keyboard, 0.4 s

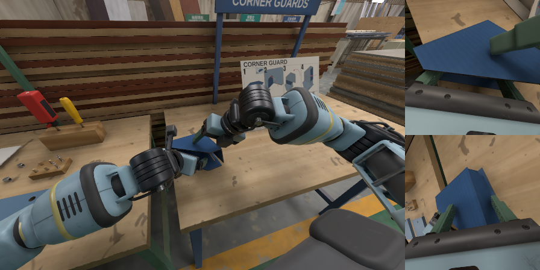R 14 304 337, -48 81 33, 88 46 15, 77. L -45 358 325, 27 62 73, 94 0 -35, 104. Base. Head -24 39. Camera 375, 0 62 78, 100 0 0

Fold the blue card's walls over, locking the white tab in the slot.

R> a6 f12 w11 k2 j3 x1
